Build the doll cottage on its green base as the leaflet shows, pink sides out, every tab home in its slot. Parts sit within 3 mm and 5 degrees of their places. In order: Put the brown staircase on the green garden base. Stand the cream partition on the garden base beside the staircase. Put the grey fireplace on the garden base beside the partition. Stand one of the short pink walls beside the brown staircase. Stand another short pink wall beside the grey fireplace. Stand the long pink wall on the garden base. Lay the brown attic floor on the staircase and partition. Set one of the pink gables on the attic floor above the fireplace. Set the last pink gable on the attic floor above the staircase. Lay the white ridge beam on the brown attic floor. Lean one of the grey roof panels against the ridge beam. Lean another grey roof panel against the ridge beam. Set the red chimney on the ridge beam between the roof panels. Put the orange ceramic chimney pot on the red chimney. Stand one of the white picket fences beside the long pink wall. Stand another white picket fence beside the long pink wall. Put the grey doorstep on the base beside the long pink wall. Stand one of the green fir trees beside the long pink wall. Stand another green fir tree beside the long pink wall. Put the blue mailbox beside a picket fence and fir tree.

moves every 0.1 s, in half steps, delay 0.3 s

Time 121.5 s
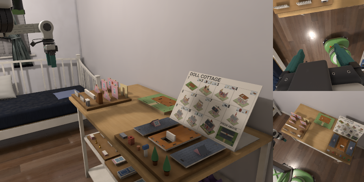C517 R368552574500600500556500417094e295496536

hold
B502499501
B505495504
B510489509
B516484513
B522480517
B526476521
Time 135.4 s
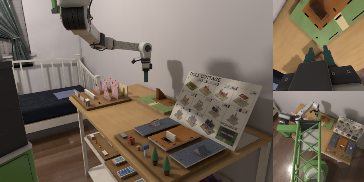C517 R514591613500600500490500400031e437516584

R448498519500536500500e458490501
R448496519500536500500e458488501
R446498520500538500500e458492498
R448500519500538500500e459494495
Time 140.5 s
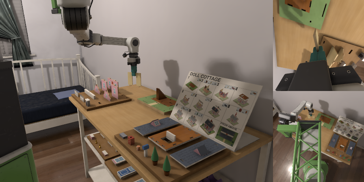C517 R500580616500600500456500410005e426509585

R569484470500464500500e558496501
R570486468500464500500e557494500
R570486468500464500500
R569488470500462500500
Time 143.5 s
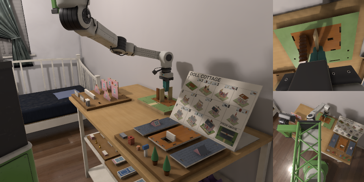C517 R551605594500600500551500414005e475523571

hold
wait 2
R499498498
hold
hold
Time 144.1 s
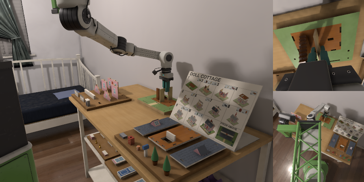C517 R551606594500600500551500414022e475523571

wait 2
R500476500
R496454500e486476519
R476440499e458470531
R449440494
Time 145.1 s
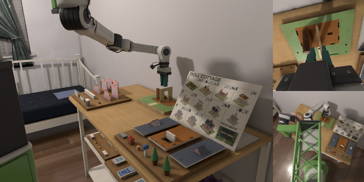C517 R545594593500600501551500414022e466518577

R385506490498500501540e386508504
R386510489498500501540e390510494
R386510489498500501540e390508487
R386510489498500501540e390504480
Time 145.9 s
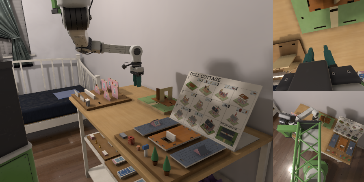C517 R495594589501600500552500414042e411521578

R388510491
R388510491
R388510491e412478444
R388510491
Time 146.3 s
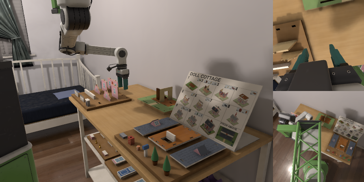C517 R471597588501600500552500415066e389520568

R388510491
R390512491
R390518491
R395522491
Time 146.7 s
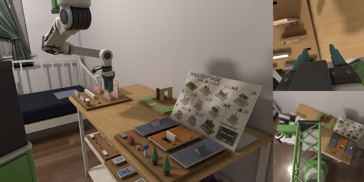C517 R447599586500600500552500415066e371516555

R410528493e462488448
R430530495
R456528497
R477524498
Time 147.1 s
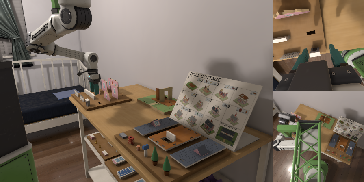C517 R424603584500600500552500415066e359513541

R494514499
hold
R500500500
hold
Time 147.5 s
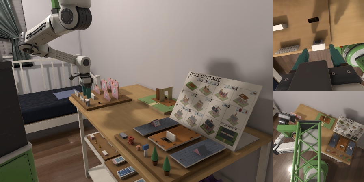C517 R416609583500600500552499415066e357514537

R500502500
R500514500
R498528501501500502494
R500534500
R502532499
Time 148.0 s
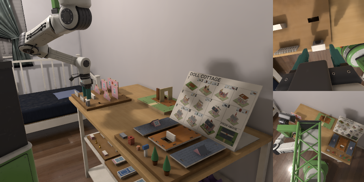C517 R416609583500600500552500415066e357514537

R500520500
hold
hold
R500498500500500500460
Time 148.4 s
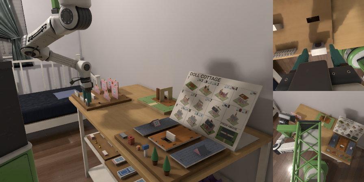C517 R416616583499600500552500415064e359518538

R500498500500500500460
R500500500500500500460
R500500500500500500490
R500500500500500500490
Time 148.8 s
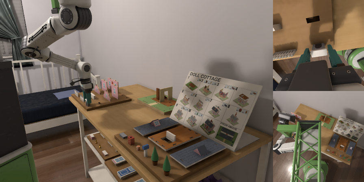C517 R416617584500600500552500415047e359518538

R500500500500500500490
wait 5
R502484499
R504468500
R521456499
R544450498
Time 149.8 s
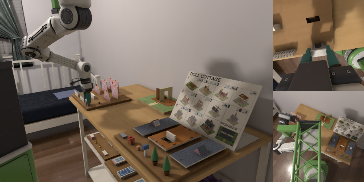C517 R416617584500600500552500415045e359518538

R573452499
R593458500e536500557
R604466500e550506568
R609472500e557512568
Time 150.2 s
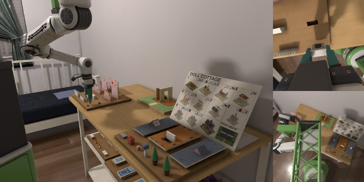C517 R422607583499600500552501415045e361515542

R610476499e566518567
R610478499e572518565
R610478499e580516563
R612480500e585514560
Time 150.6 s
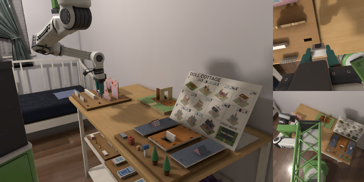C517 R445600583499600500552500415045e373517557

R612480500e589514555
R610480499e593512550
R609480500e597506545
R610480499e601502540
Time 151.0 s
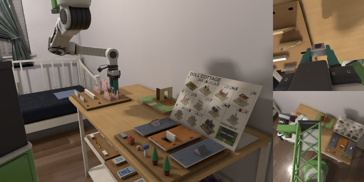C517 R465596583499600500552500415045e387519567

R610480499e602500534
R610480499e604498529
R610478499e604494522
R610478499e607492515
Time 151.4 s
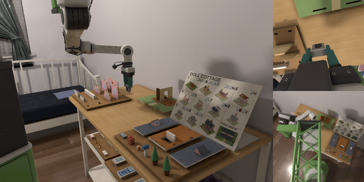C517 R492591583499600500552500415045e414521579

R610480499e608488510
R612482500501502497500e606486503
R612484500
R610490499
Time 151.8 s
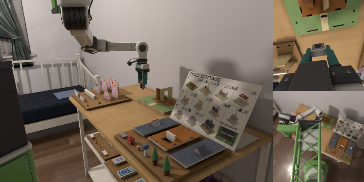C517 R516587583499600500552500415045e437519582

R609504500
R605520502
R588548501
R565576501e578518458
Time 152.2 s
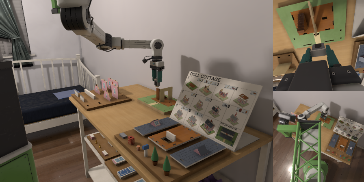C517 R540584582500600499551500414045e461517579

R533592503
R508592502502500499500
R498578501
R498558501
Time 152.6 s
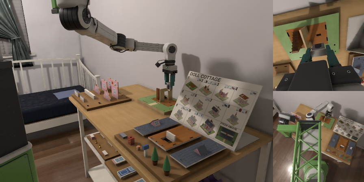C517 R557597582499600499551500414045e478521570

R498532501
hold
R498500501
hold
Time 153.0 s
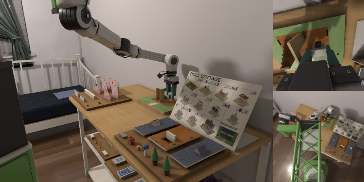C517 R558611582500600500551500414045e481527566

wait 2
R501502502
R501508502
R500516500
R499518498
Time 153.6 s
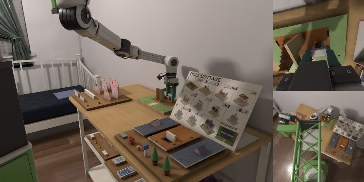C517 R557612582500600500551500414045e481527566

R499516498
R500510500
hold
hold
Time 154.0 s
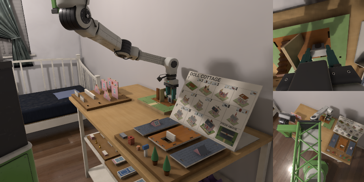C517 R557615582500600500551500414045e482528564

R500502500500500500513
hold
hold
hold
hold
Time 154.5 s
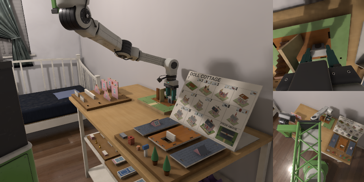C517 R557616582500600500552500414045e483528564

hold
R500496500
R500482500
R500466500
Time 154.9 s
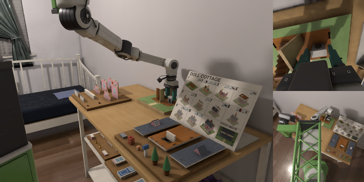C517 R557617583500600500552500414058e483528563

R498450501
R500438500e484470527
R500432500e484466527
R499434498e486470523
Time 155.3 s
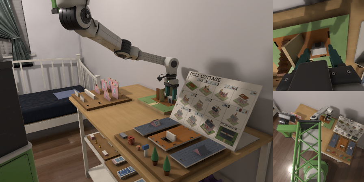C517 R557613583500600500552500414058e481527565

R499444498
R500458500
R500478500
hold
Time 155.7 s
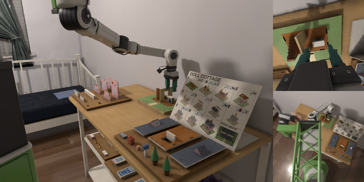C517 R557598583500600500551500414058e477520571

hold
hold
hold
hold
B505506505
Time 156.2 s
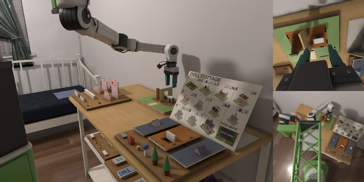C517 R557594583500600500552500414058e477519572

B512517512
R497500507 B519527518
B524535522
B526538524
B525537525
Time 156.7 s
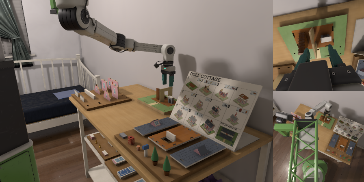C517 R551594593500600500554500416058e473519578

B522532522
B516524516
B509513509
hold
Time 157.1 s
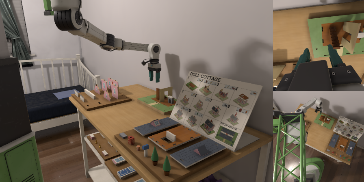C517 R529594625500600500560500420058e450519606

hold
hold
hold
hold
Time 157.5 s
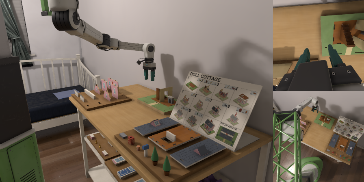C517 R524594630500600500561500421058e446519610

R496488500500498500500 B500500500
R488478503500494500500
R470470512500486500500
R452470518500480500500
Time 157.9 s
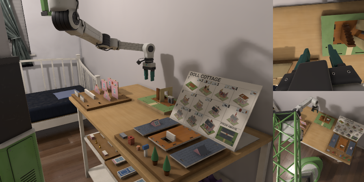C517 R524593631500600500562500422058e445519611

R436476526500472500500
R426484528500466500500
R421490529500464500500e426500514
R419494530498464501472e428500510
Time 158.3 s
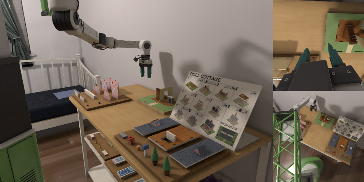C517 R516588634500600500570500429058e438518613

R418496531498462501500e428504506
R418498531500462500500e430508502
R419500530500462500500e431508496
R419502530500464500500e435508494
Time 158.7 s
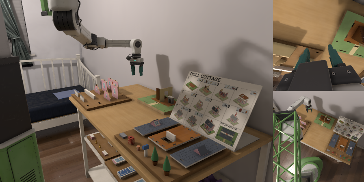C517 R499586640500600500587500450058e423518616

R421502532500464500500e436506493
R421500532500462500500e440506491
R419500530498462501500e443504489
R418502531498464501500
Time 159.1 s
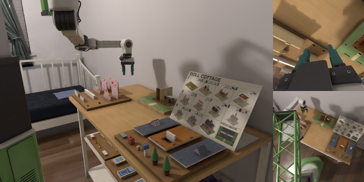C517 R480586648500600500598500480058e404520615

R418502531500464500500
R419502530500462500500
R421504532501462502500
R421508532501464502500e457500485
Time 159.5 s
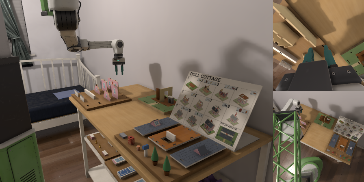C517 R462587655500600500600500508030e391522612

R422510530500464500500e459500484
R424512529500466500500e463504483
R432520524500472500500e471508485
R445524521500478500500
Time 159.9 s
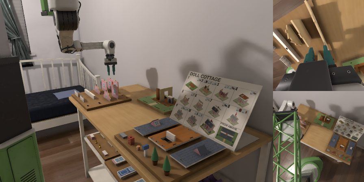C517 R445588661500600500594500535030e382522609

R465524513500486500500
R483522506501492502500
R494514502501496502500
hold
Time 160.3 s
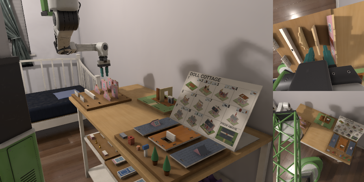C517 R433593666500600500586500550030e377524606

hold
hold
R500518500
R500536500500500500490
R502544499
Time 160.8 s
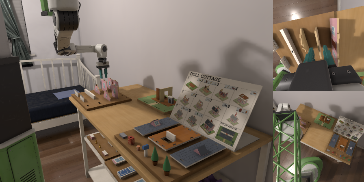C517 R433595666500600500585500552030e377525605

R500538500
R500524500
hold
hold
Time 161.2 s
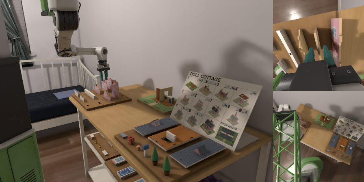C517 R433602666500600500585500552024e380529604

R499498498500500500480
hold
hold
hold
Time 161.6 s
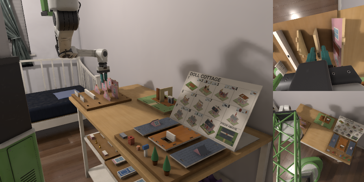C517 R433604666500600500585500552015e380530604

hold
hold
R500482500
R500464500e490480506
R500442500e484470508
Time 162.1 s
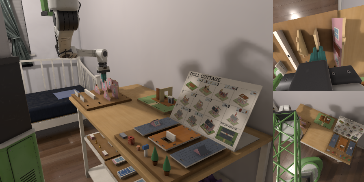C517 R432604666500600500585500552005e380530604

R500424500e482466509
R502406499e481460512
R506398498500504500500e484452515
R522402491500514500500
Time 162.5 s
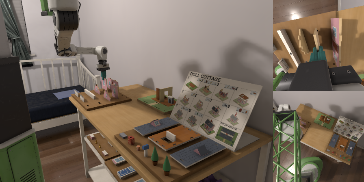C517 R432595666500600500585500552005e377524606

R543418478498524501500
R567448467498532501500
R581474460500536500500
R589494458500536500500e543496520
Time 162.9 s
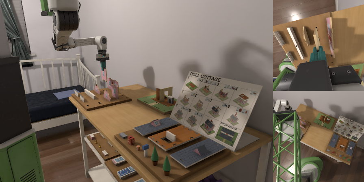C517 R436575664500600500589500546005e375515609

R589506458500536500500e551498520
R589516458499536498500e553506516
R588520456499538498500e556510514
R586522457500538500500e561510514
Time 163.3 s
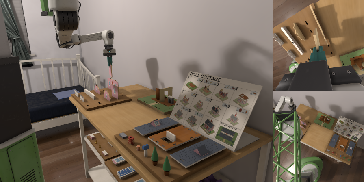C517 R451570657500600500597500525005e382514612

R587522459500536500500e564508511
R587522459500536500500e567508509
R587522459500538500500e568506507
R586524457500538500500e571506504
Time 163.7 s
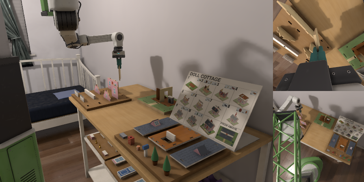C517 R472574647500600500600500493005e398516616

R586522457499536498500e574508501
R588522456501536497500e574506498
R587522459502536499500e578502496
R587522459500538500500e582502491
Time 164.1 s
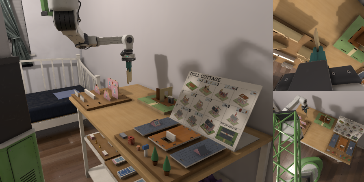C517 R491579638499600500594501466005e413517617

R587522459500538500500e584502487
R585524458502536499500e581504482
R585528458502536499500e582504476
R583530459499536498500e583504471
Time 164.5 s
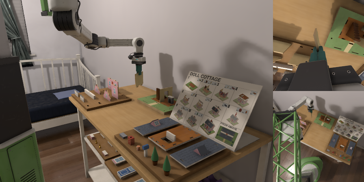C517 R510584629499600500581500442005e431518615

R580534461499534498500
R565536468502526499500
R550536475502518499500
R531532485500512500500
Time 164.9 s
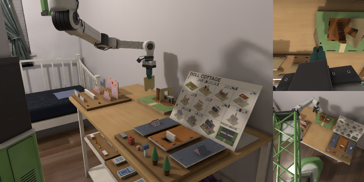C517 R528591620500600499563500422005e449519609

R516524492500508500500
R506512498
R500504500
hold
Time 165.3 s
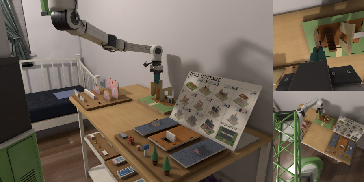C517 R537598615499600500552500415005e458521603

hold
R500500500
R500502500
R500508500
